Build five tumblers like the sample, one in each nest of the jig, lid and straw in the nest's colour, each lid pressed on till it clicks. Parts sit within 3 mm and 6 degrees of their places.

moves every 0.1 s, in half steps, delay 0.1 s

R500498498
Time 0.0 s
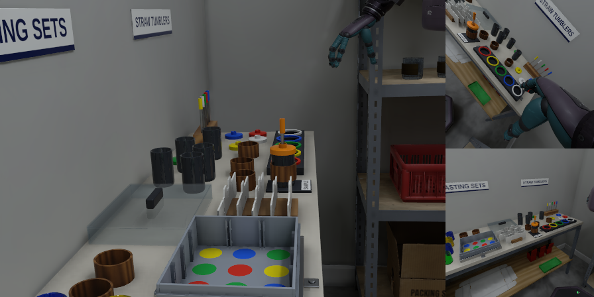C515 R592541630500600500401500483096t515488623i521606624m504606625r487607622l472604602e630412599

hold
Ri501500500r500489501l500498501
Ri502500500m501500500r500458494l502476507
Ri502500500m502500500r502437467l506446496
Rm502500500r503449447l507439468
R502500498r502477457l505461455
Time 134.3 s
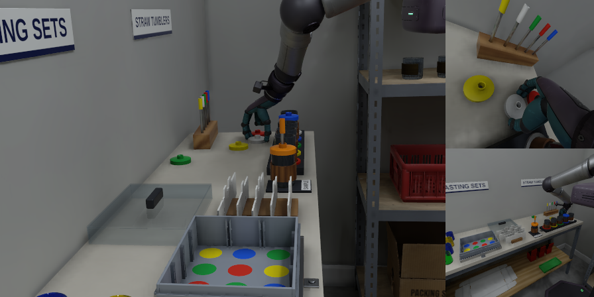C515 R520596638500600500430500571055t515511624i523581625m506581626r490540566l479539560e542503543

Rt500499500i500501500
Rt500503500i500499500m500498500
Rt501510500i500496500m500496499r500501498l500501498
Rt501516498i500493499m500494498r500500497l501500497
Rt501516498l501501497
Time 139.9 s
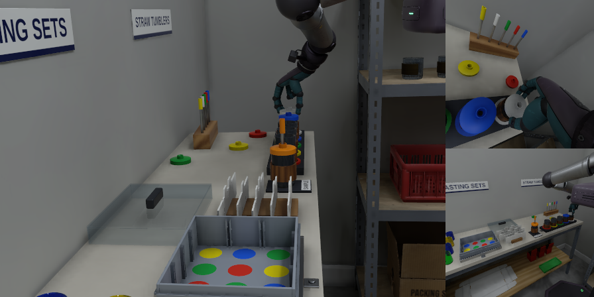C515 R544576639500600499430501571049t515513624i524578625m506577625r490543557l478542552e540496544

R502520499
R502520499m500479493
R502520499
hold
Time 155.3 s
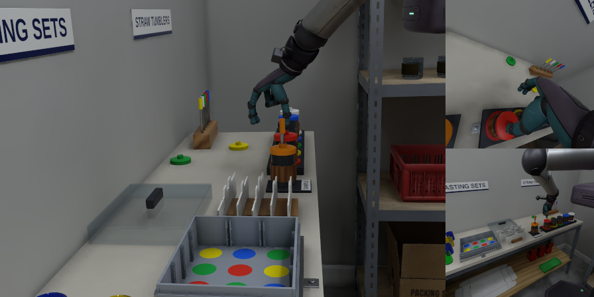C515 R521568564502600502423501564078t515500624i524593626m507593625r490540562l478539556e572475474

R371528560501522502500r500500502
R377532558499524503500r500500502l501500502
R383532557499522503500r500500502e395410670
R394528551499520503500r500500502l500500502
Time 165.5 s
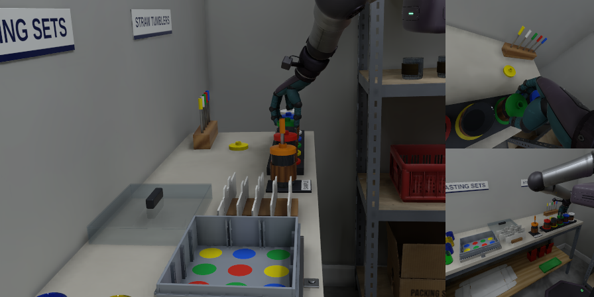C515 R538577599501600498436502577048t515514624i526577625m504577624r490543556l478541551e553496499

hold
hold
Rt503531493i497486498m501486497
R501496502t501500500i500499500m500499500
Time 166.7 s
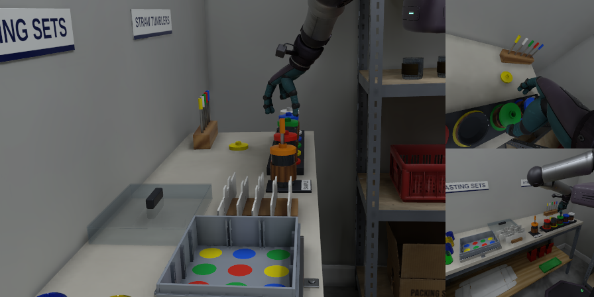C515 R533568602501600498435502576079t514499624i524593626m506593625r490541562l479539555e551490500

R394518569503492501500
R394538569503492501500t500501500r500500502e470522577
R401556565503494501500l500500502e477538577
R411572558503494501500
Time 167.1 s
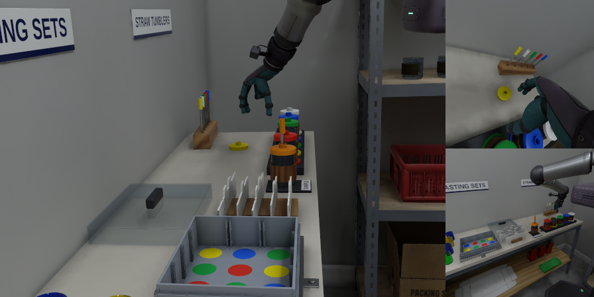C515 R516571613501600499432502573076t515501625i524592626m506592625r490540565l478539557e544488512

R432582542501494502500r500501501
R454584529l501500501
R476572515
R490556507501498502500
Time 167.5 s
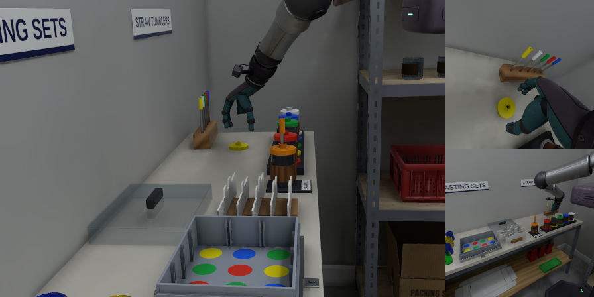C515 R505584620501600499430501571076t515501625i524592626m506592625r490540566l479539559e542495523

R499534503
hold
R502506499501500502500
hold
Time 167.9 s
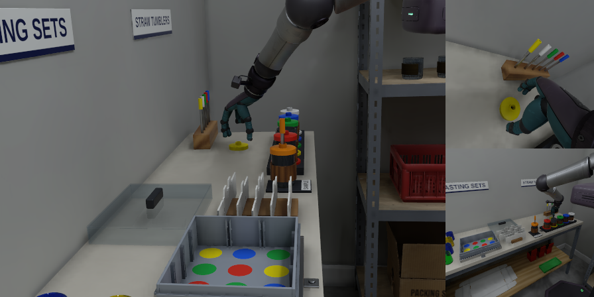C515 R504589620500600499430501571076t515501625i524592626m506592625r490540566l479539559e543500526

hold
R503498501
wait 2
R500506500t500504500i500496500m500495500
R500514500
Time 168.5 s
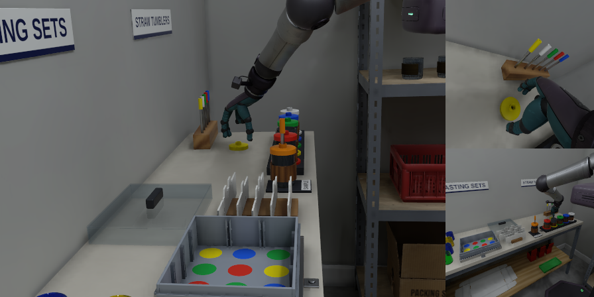C515 R504590620500600500430500571076t515501625i524592626m506592625r490540566l479539559e543500525

R502526499t500504500i500496500m500495500
R503530501t500504500i500496500m500495500
R503530501t500504500i500496500m500495500
R503526501t500504500i500496500m500495500
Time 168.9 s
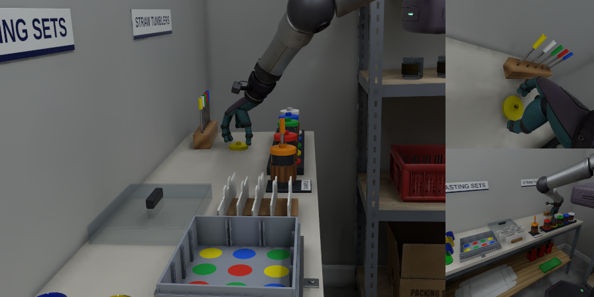C515 R504593620500600500430500571064t515506625i524587626m506585625r490540566l479539559e544502526

R503520501t500504500i500496500m500495500
R503512501t499504500i500496500m500495500
Rt499504500i500495500m500495500
R502504499t500499500i500495500m500495500
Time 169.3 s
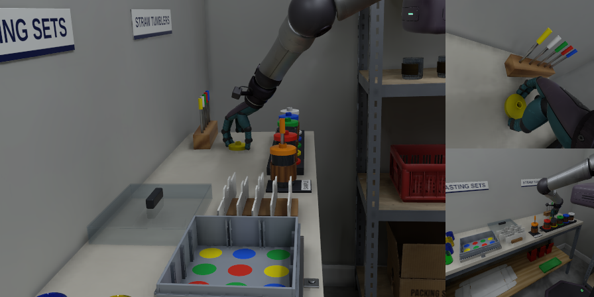C515 R504596620500600500430500571056t515510625i524582626m506580625r490540566l479539559e544504527

Ri500495500m501500500
Ri500498500m500501500
Rt500507500m500498500
Rt500513499i500496499m500495499r500500497l500500498
Rt501517498i499493499m500493498
Rl501500497
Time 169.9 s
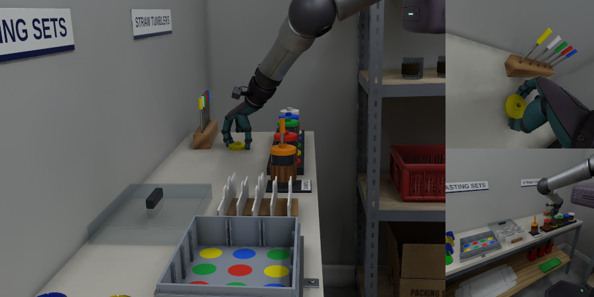C515 R504596620500600500430500571053t515511624i524579625m506578625r490540564l479539558e544505527

Rt501516499i499492500m500492499r500500497
R503504501i499492499l501501498
Rr499500497l500500498
hold
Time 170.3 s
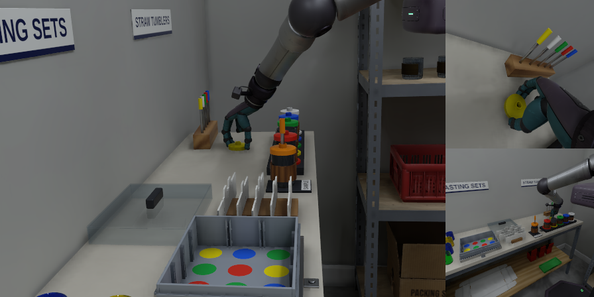C515 R504596620500600500430500571051t515512625i523578625m506578625r490540561l479540555e544504527

R504494500t501516498r500500497l500500498
R505476497
R510450488r500501497l500501498
R520420474e499460451
R537408454e505450427
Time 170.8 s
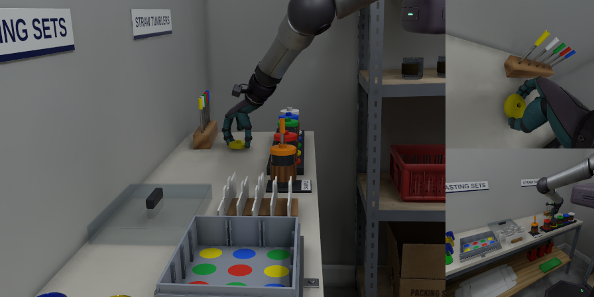C515 R504594620500600500430500571051t515512625i523578625m506578625r490540558l479540553e544503526

R550408436r500501499l500501499e515450411
R561416423
R568426415
R572436408r499501499l500501499
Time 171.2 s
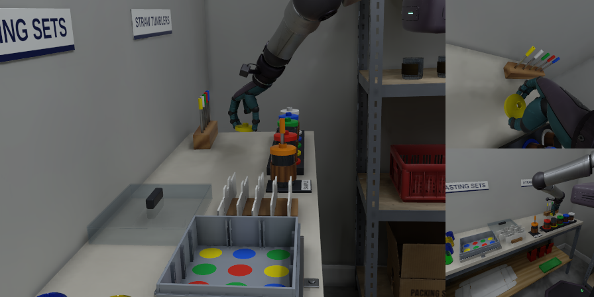C515 R511579611499600500430500571051t515512625i523578625m506578625r490542557l478541552e546495513

R574444405
R575450402
R577456401
R574470408
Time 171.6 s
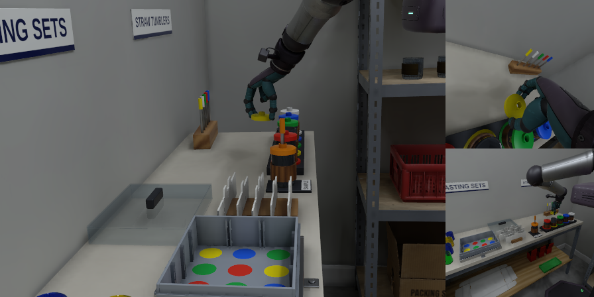C515 R522569596499600500430499571051t515512625i523578625m506578625r490542556l478542551e553488496

R566490418
R550510440
R531522464
R517524485
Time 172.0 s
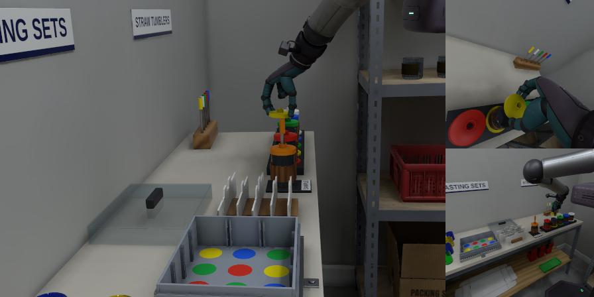C515 R533566582499600500430500571051t515512625i523578625m506578625r490542556l478542551e564484483

R507516496
hold
hold
hold
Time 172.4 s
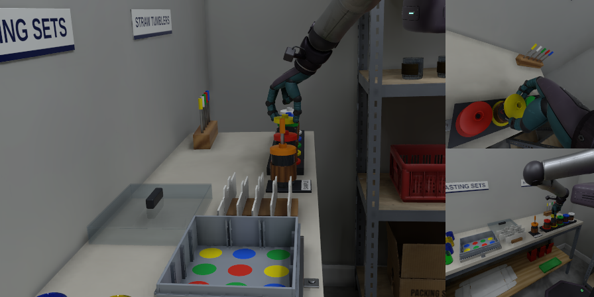C515 R534570579500600500430500571051t515512625i523578625m506578625r490542556l478542551e566486481

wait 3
R502506499507500487500
R501514497517500476500
R497518495521500471500
R495514496521500475500
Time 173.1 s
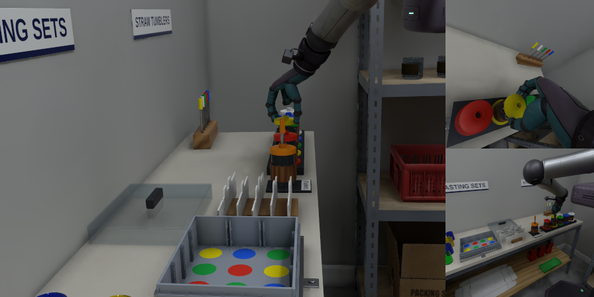C515 R535571579505600503430502571051t515512625i523578625m506578625r490542556l478542551e566484481

R496512497
R500508500
R505506504
R507506505
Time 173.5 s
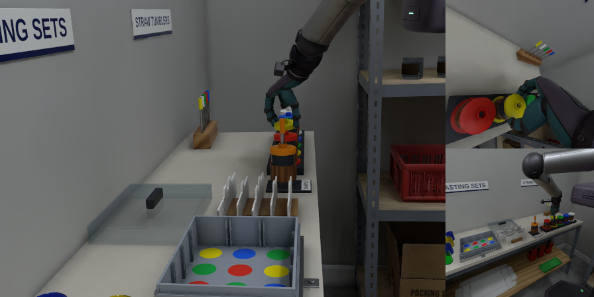C515 R534573579516598512430503571051t515512625i523578625m506578625r490542556l478542551e565479480

R508506507495500507500
R508506507489500513500
R508508507484500517500
R505506506482500518500
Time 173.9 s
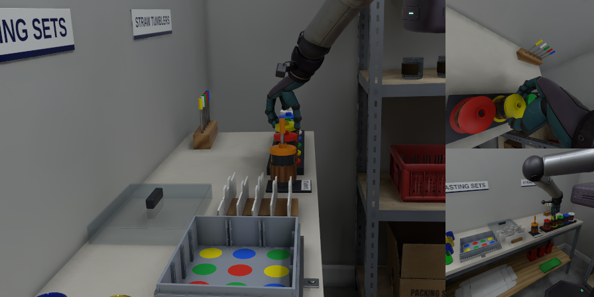C515 R535574579513599510430502571051t515512625i523578625m506578625r490542556l478542551e566483480

R505504504485500515500
R502502504
hold
hold
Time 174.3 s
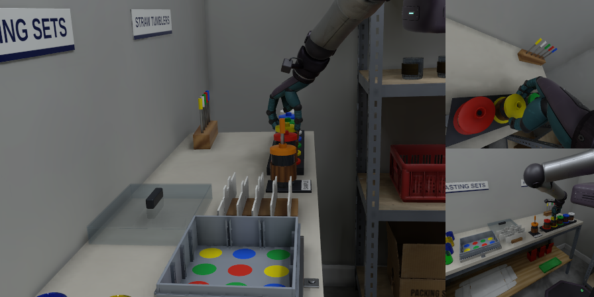C515 R535575580505600501430503571051t515512624i523578625m506578625r490542556l478542551e566489482

hold
R503504501t502521497i500490499m499490497r500501501l501499501
R503510501t503538490i499482497m499482494r500500501
R503516501t506554479i498472493m499473490
R501520502t506554478
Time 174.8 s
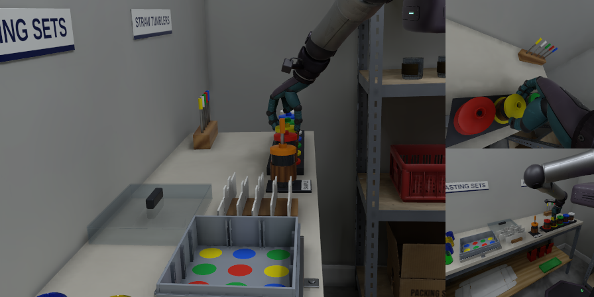C515 R535576580505600501430503571050t515512624i524578625m506577625r490543557l478541551e566490482

R500524500t506555477i497471492m500472490r500501499
R500528500
R500528500i496471492l500501499
R500528500
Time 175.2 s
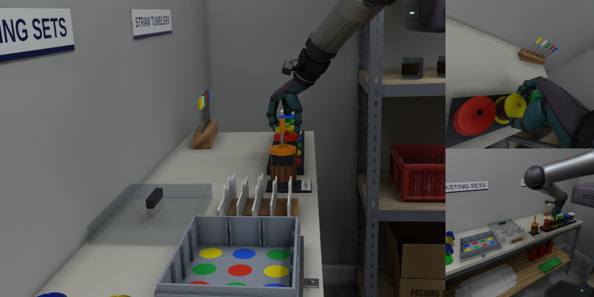C515 R535577580504600501430502571048t514513624i525577625m506576624r490543556l478541552e566491482

hold
hold
R501514497
R501506497
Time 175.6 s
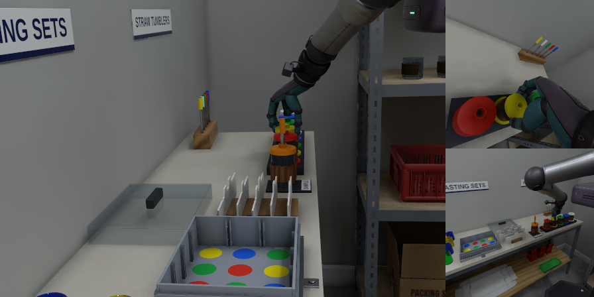C515 R535578580504600501430502571048t513512624i524576625m506575624r490543556l478542551e566492482

R501500497
R502496499
hold
hold
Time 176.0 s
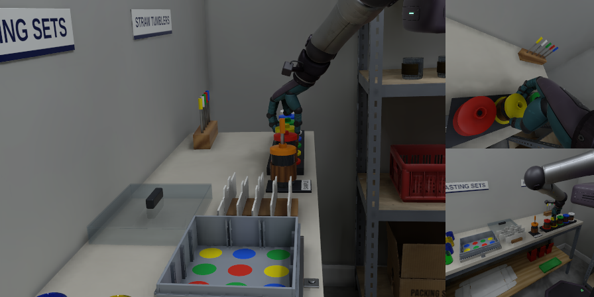C515 R535577580504600501430502571048t514513624i524577625m506575624r490543556l478542551e566491482

hold
R502498499t505544486i498477495m500479493
R502496499t501516498i499492499m500492498
R503494501t500499500i500501500m500501500
R503492501t500497500i499503500m500503500
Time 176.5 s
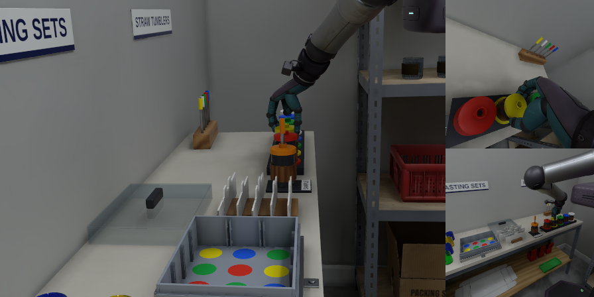C515 R535577580504600501430502571049t514513624i524577625m506576625r490543556l478542551e567491482

R501482502t500496499i500505500m500505500
R501470502t501490499i500512500m500512500r500498503l500498503
R501454502t501493500i500509500r500497504l501497505
R504444503t501498500i500503499m500504500r500499505l500499503
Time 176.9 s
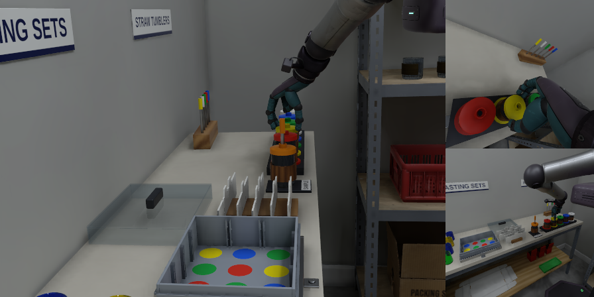C515 R535575579505600501430502571061t514507624i524584626m506583625r490543557l478542551e566489481

R504446503t500503501i500498500r500499503l501499505
R504456503t500504500r500500502
R504474503r500500502l501499504
Rr500500502
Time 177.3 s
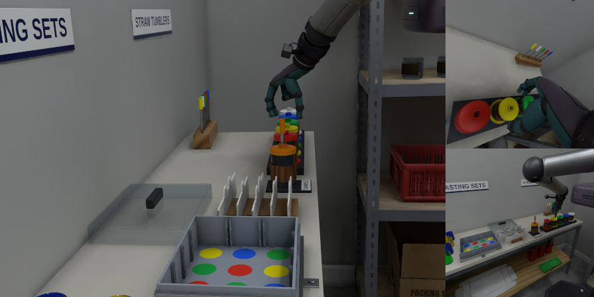C515 R535566580505600501430503571067t515505624i524587625m506587625r490540562l479539557e565482481

Rr500500502
Rr500500502
Rr500500502
Rr500500502
Ri499501500m500499500
Rt500496501i497506501m500488498
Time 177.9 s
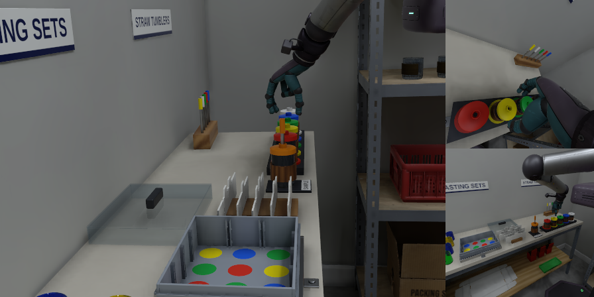C515 R535565580505600501430503571065t515507624i524587626m506587625r490540565l479539559e565481481

Rt500489501i495512500m499467481
Rt500484499i493515498m500461463
Rt500486498i494512497m501472458
hold
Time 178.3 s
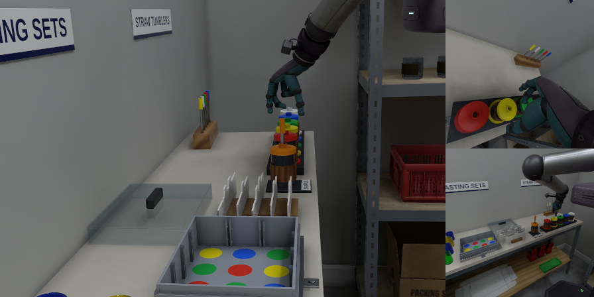C515 R535565580505600501430503571065t515496625i519599626m505554606r490540566l479539559e565481481

hold
Rm500499494
hold
Rm500500497
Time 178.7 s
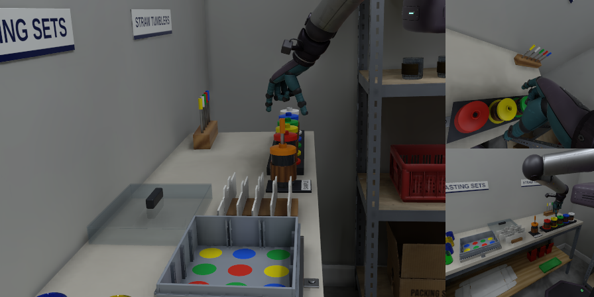C515 R535565580505600501430503571071t515488623i515605623m506543578r490540566l479539559e565481481

R498498505t501512501i500488502
R487494518t501517501i500481502
R472492537500498500500t500515501
R451486562t500513500i500487500
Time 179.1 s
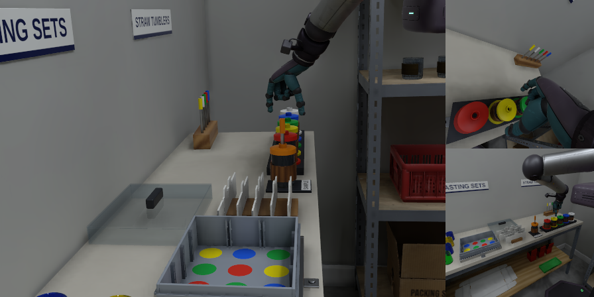C515 R535565580505600501430503571055t516498624i515594625m506543575r490540566l479539559e564481481

R435482583t500514500i500488500
R425478598499498503500t500513500i500488500
R419478605499496503500t500511500i500488500
R419476608t500509500i500495500
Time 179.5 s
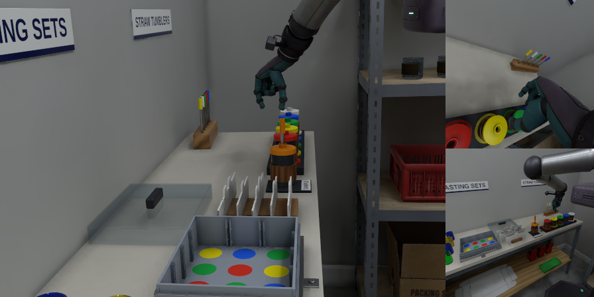C515 R525562591505600501429503570030t515515624i515577625m506543575r490540566l479539559e554480492

R417476609499496503500t500507500i500495500
R417476609500496504500t500504499i500493499m500500499
R416476607500496504500t502521494i503474492m500500497r500500498l500501498e455502609
R416476607502494504500t501509498i501491498m500500499r500500499l500501500
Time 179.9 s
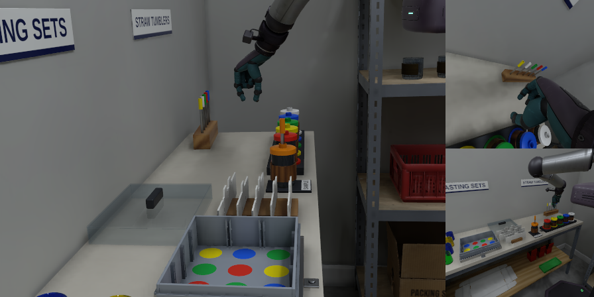C515 R511559608504600500427503569017t515524624i515569625m506543574r490540566l479539559e544478510

R418476606t502524492i503480492m500500498r500500498l500500498
R419476608500496504500t499489503i498515504m500500502r500500501l500500501
R419476608500496504500e479500619
R419480608500496504500e486508620
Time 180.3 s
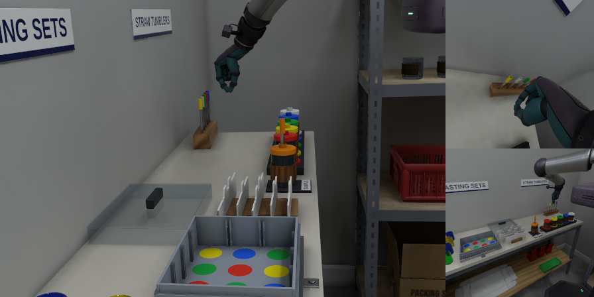C515 R497555626503600500426502567000t517540620i517553621m506543572r490540564l478539558e538478527

R419486603r500500501e493514621
R426496592499498503500e501518614
R439506577499498503500
R460518553
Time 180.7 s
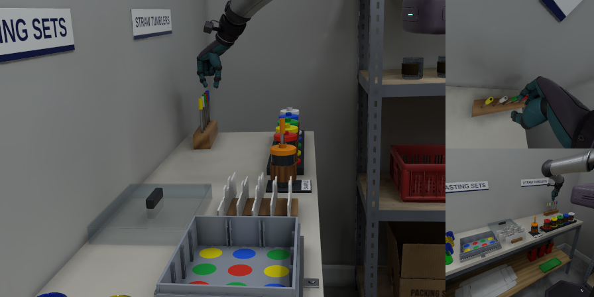C515 R484553642501600500424501565015t515525624i515568625m506543574r490540566l478540559e536479547

R477524530
R492520511
hold
R500502500501500502500
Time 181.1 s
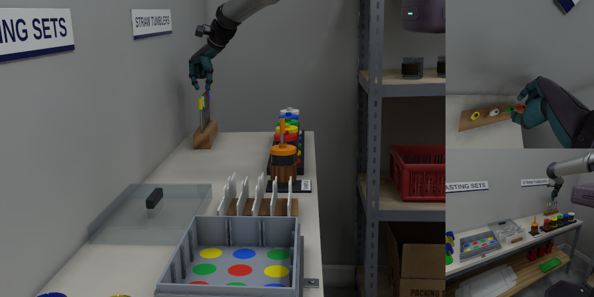C515 R478556649501600499424501565016t515525624i515568625m506543574r490540566l478540559e537482557

hold
R502498499
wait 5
R501498497
hold
hold
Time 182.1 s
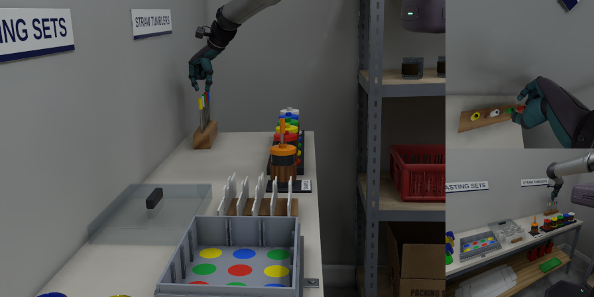C515 R478557649500600500424500565016t515525624i515568625m506543574r490540566l478540559e537482557

hold
R504498498t500501500
R507500496t500505499i500496499
R510504493t502522494i503480494m500500497r500500498l501500498
R510510493t500507499i501494499m500500499r500500499l501499500
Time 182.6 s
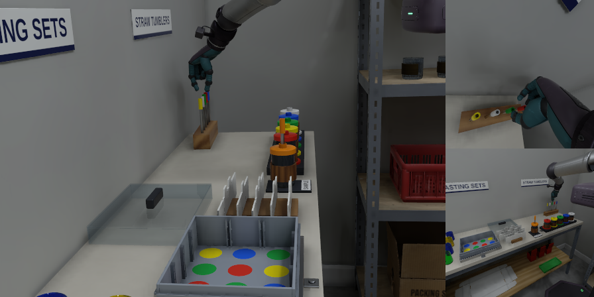C515 R478557649500600500424500565014t516526624i515568625m506543574r490540566l478540559e537482556

R508518494t502522492i503480492m500500498r500500498l500500499
R505526497t499498501i499502501m500500501r500500501l500500501
R504532498t499488504i498511504m500500502l500500501
R504534500
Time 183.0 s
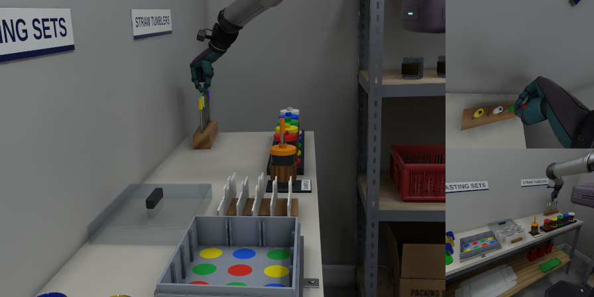C515 R479559648500600500424500565000t516542620i517553621m507543572r490540565l479539558e537483555

R504536498t499487504e506530503
R506542499t499487503e506532503
R504544500t499484504e506530503
R506544499t499481505e504520503
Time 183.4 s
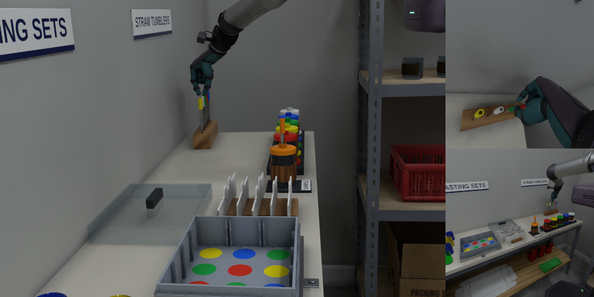C515 R479560648499600500424499565000t516539621i515565626m507543575r490540566l479539559e538485556

Rt499478506
Rt499475506
Rt499473506
Rt499472505
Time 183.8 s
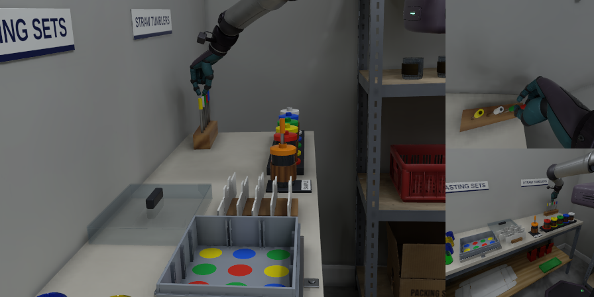C515 R479560648499600500424499565001t516538621i515565626m507543575r490540566l479539559e538485556

Rt499473505
Rt498473504
hold
Rt498476503
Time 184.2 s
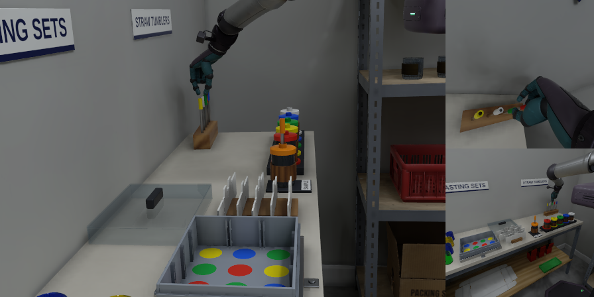C515 R479560648499600500424499565009t516531624i515565626m507543575r490540566l479539559e538485557

Rt500508499
Rt501517498
Rt501518498
hold
